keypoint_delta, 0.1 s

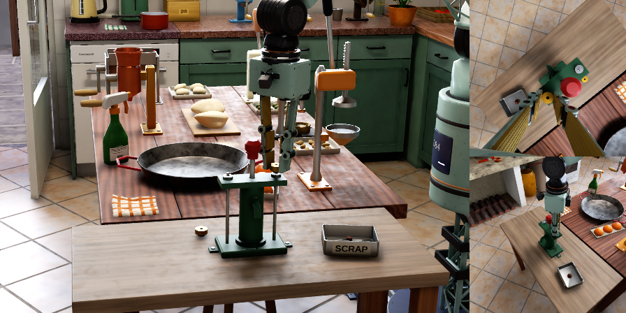R 107 580 1744, 0 100 0, -80 0 60, 31. Camera 1562, 0 31 95, 100 -1 0

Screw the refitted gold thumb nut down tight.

R500500500477500504523500496
